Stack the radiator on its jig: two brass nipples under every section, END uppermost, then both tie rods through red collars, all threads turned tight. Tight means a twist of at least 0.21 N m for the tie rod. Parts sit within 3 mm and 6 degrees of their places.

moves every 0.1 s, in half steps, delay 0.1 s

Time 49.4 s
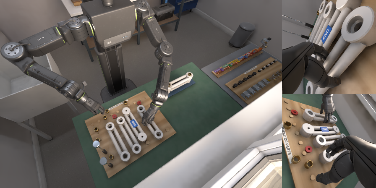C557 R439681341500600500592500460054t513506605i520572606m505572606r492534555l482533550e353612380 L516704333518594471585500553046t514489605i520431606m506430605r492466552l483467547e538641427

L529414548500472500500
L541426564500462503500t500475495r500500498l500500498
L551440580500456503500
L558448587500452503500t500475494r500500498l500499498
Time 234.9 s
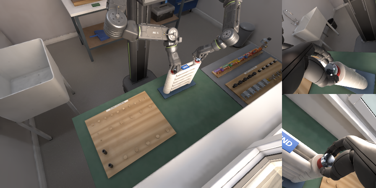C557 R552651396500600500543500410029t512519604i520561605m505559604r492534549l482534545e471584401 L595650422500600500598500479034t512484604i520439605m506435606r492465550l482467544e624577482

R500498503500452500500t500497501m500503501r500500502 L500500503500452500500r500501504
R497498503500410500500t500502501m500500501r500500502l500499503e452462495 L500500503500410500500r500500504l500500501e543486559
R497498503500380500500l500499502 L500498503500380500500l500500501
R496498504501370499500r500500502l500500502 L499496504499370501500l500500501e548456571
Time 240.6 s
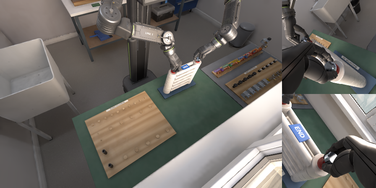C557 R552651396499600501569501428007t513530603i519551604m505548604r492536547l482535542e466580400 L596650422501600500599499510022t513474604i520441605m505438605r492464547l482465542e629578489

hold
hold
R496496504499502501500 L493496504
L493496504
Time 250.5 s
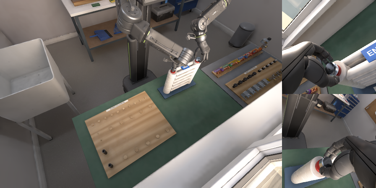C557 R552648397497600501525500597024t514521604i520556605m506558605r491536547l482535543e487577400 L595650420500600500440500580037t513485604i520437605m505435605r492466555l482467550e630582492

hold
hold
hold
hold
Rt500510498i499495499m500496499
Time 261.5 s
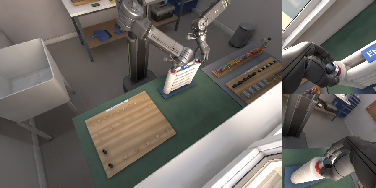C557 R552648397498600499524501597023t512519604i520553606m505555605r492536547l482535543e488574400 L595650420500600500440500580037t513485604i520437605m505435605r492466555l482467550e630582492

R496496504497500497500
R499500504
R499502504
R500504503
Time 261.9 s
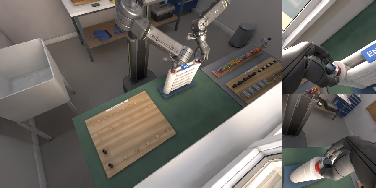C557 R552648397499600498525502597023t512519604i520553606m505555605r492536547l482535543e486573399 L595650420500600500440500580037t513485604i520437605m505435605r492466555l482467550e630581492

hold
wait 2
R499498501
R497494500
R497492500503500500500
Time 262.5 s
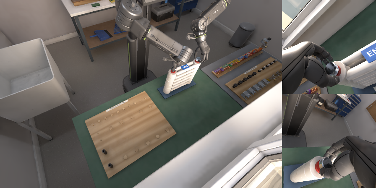C557 R552648397499600498525502597023t512519604i520553605m505555605r492536547l482535543e487573399 L595650420500600500440500580037t513485604i520437605m505435605r492466555l482467550e630581492

hold
R499496501503500500500
hold
R499500501
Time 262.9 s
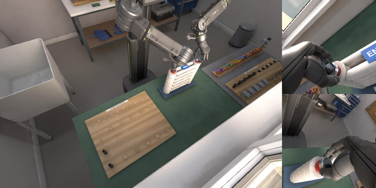C557 R552648397499600499525501597023t512519604i520553606m505555605r492536547l482535543e486574399 L595650420500600500440500580037t513485604i520437605m505435605r492466555l482467550e630581492

R499502501
R499506501
R499506501
R497506503
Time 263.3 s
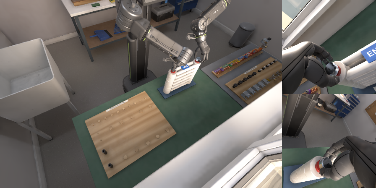C557 R552648397499600500525501597023t512519604i520553606m505555605r492536547l482535543e487574399 L595650420500600500440500580037t513485604i520437605m505435605r492466555l482467550e630581492

R497508503
hold
R497508500
R497508500
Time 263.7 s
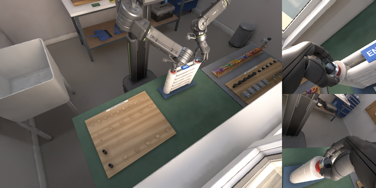C557 R552649397500600499524501597023t512519604i520553605m505555605r492536547l482535543e487574400 L595650420500600500440500580037t513485604i520437605m505435605r492466555l482467550e630581492

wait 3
Re496524504
Re494540506
Re489548509
R497508500500510500500
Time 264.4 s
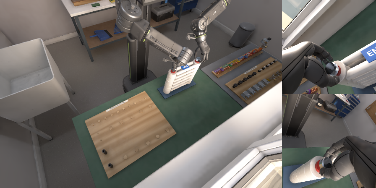C557 R552649397500600499524501597023t512519604i520553605m505555605r492536547l482535543e486577400 L595650420500600500440500580037t513485604i520437605m505435605r492466555l482467550e630582492

R496508501500526500500
R499508501500542500500
R497508503500548500500
R499508501500550500500e460500498
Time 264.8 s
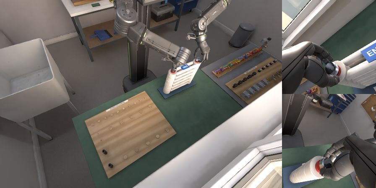C557 R552649397500600499535501593023t511519604i520553605m505555605r492536547l482535543e482581400 L595650420500600500440500580037t513485604i520437605m505435605r492466555l482467550e630582492

R497508500501552499500e462494496
R499508501503552500500e462498499
R499508501503552500500e460498501
R499508501500550500500e463496501
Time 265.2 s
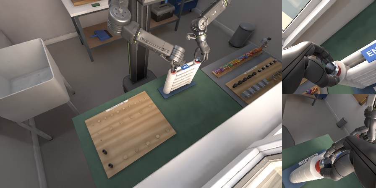C557 R552649397500600500561501579023t512519604i520553605m505555605r492536547l482535543e475579400 L595650420500600500440500580037t513485604i520437605m505435605r492466555l482467550e630581492

R497508500500550500500e467492499
R499508501500552500500
R499508501500552500500
R499508501500552500500
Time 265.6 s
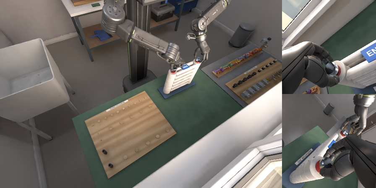C557 R552649397499600500582501558023t511519604i520553605m505555605r492536547l482535543e469578399 L595650420500600500440500580037t513485604i520437605m505435605r492466555l482467550e630582492

R497508500501550499500
R499508501501550499500
R499508501501550499500e499472496
R499508501500552500500e501468496
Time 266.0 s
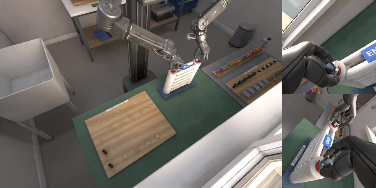C557 R553649397500600500595500531023t512519604i520553605m505555605r492536547l482535543e465574399 L595650420500600500440500580037t513485604i520437605m505435605r492466555l482467550e630582492

R499508501500552500500t504520495m500491497e507468496
R499508501501550501500e508480497
R499508501503550500500
R497508503501550499500
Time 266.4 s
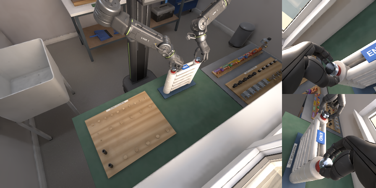C557 R553649397500600500600500502023t512519604i520553605m505555605r492536547l482535543e465569398 L595650420500600500440500580037t513485604i520437605m505435605r492466555l482467550e630581492

R497508500500552500500
R497508500500552500500
R499508499500552500500
R499508499499552499500
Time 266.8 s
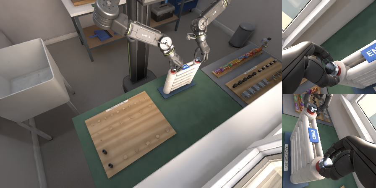C557 R553649397500600501596501473023t513519604i520553605m505555605r492536547l482535543e463573399 L595650420500600500440500580037t513485604i520437605m505435605r492466555l482467550e630581492

R499508499499552499500
R497508500500552500500
R497508500500552500500e516528504
R497508500500552500500e523522502
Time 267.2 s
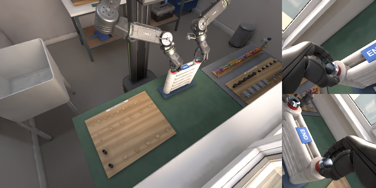C557 R553649397500600500584500446023t513519604i520553605m505555605r492536547l482535543e462579401 L595650420500600500440500580037t513485604i520437605m505435605r492466555l482467550e630581492

R497508500500552500500t502521494m500492497
R497508500500552500500
R497508500500552500500
R497508500499540501500
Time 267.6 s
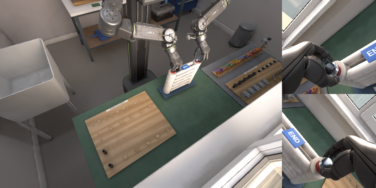C557 R553649396501600500565500424023t512519604i520553605m505555605r492536547l482535543e466583401 L595650420500600500440500580037t513485604i520437605m505435605r492466555l482467550e630581492

R499508501499524501500
hold
hold
hold
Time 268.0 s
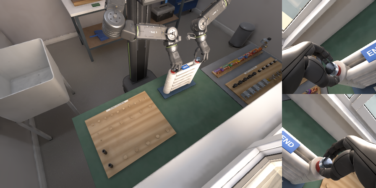C557 R553649396500600500550500414023t512519604i520553605m505555605r492536547l482535543e469585401 L595650420500600500440500580037t513485604i520437605m505435605r492466555l482467550e630581492

R496504501
R496500501
R496496501
R499494501
hold
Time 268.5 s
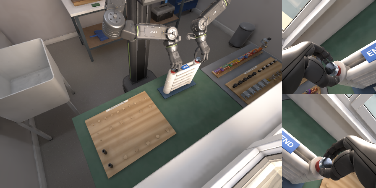C557 R553649396500600500550500413023t512519604i520553605m505555605r492536547l482535543e469585401 L595650420500600500440500580037t513485604i520437605m505435605r492466555l482467550e630581492

hold
hold
hold
hold
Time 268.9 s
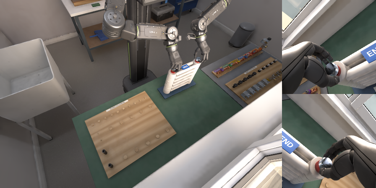C557 R553648396500600500550500413023t512519604i520553606m505555605r492536547l482535543e468585401 L595650420500600500440500580037t513485604i520437605m505435605r492466555l482467550e630581492

R499498501501500501500
R499498501501500504500
R500498503
R501500501501500504500
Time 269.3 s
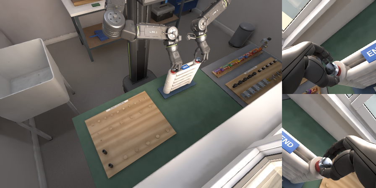C557 R553648396499600501550501413023t512519604i520553606m505555605r492536547l482535543e469585401 L595650420500600500440500580037t513485604i520437605m505435605r492466555l482467550e630581492

hold
hold
hold
hold
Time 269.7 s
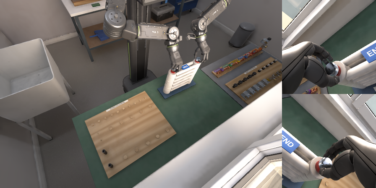C557 R553648396497600501550502413023t512519604i520553606m505555605r492536547l482535543e470584401 L595650420500600500440500580037t513485604i520437605m505435605r492466555l482467550e630581492

hold
R497496503497500500500
R496496504497500497500
R496496504496500496500
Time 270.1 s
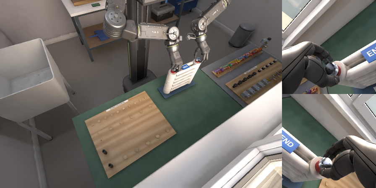C557 R553648396497600501550502413023t512519604i520553606m505555605r492536547l482535543e470584401 L595650420500600500440500580037t513485604i520437605m505435605r492466555l482467550e630581492

R496498504496500496500
R497498503496500496500
R497498503
R499500501
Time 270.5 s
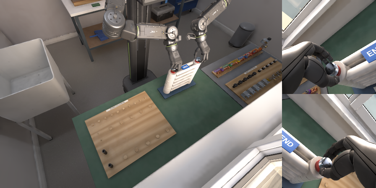C557 R553648396500600499550499413023t512519604i520553606m505555605r492536547l482535543e469585401 L595650420500600500440500580037t513485604i520437605m505435605r492466555l482467550e630581492

hold
R499504501
R500506503
R499508504
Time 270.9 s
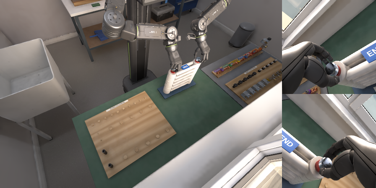C557 R553648396500600498550498413023t512519604i520553606m505555605r492536547l482535543e468585402 L595650420500600500440500580037t513485604i520437605m505435605r492466555l482467550e630581492

R499506504
hold
R499502501
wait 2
R496502501501500501500t501511498i499495499m500496499
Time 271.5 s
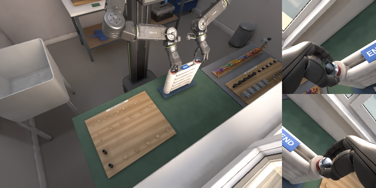C557 R552650396500600498550498413023t512519604i520553605m505555605r492536547l482535543e468586402 L595650420500600500440500580037t513485604i520437605m505435605r492466555l482467550e630581492

R494502503504498501500t499500500i500499500m500499500
Rt500499500i500501500m500501500
R494502503503490500500t500498500i500501500m500501500e494490497
R494500503501454501500t500498500i500502500m500502500
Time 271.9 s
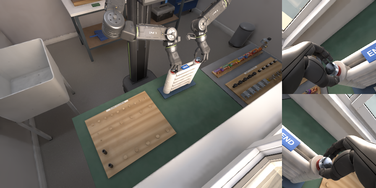C557 R552650396500600500551500414026t512517605i520556606m505557606r492536547l482535543e468586402 L595650420500600500440500580037t513485604i520437605m505435605r492466555l482467550e630581492

R494500503500414500500t500497500i500502500m500502500
R496498504500384500500t500497500i499507499m500506499r500498502l500499502e459442491
R496498504501374499500t500499500i499507499r500497503
R499496501501386499500t500501500i500505499m500503500r500499505l501498505
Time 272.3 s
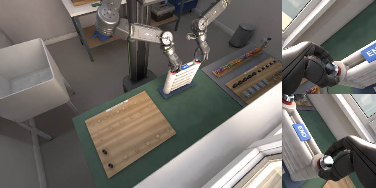C557 R551650397498600500585502448034t512515605i520561606m505561605r492535548l481535544e463580401 L595650420500600500440500580037t513485604i520437605m505435605r492466555l482467550e630582492

R501494499501404496500i500501500r500500503l500499503
R501494496500418497500r500500502l500500503e532442490
R503494494499420499500i500498500r500500502l500500501
R503496497499414499500l500500501
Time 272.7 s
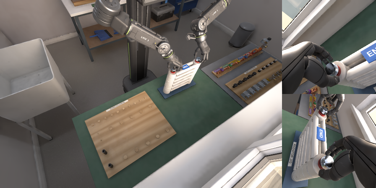C557 R551650397498600500600502503035t512516605i519564605m505563605r492534552l482533548e465568398 L595650420500600500440500580037t513485604i520437605m505435605r492466555l482467550e630582492

R500496503500406497500r500500502l500500501
R500496506503392497500r500500502l501500502
R500496506503380497500e568550504
R500498506503372497500
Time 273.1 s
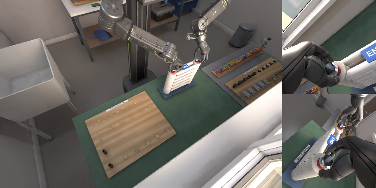C557 R551650396499600499583502556034t512516605i520562605m505563605r492534555l482533550e468575399 L595650420500600500440500580037t513485604i520437605m505435605r492466555l482467550e630581492

R503496506501370499500e612516508
R501496504501402499500
R501496504500444500500
hold
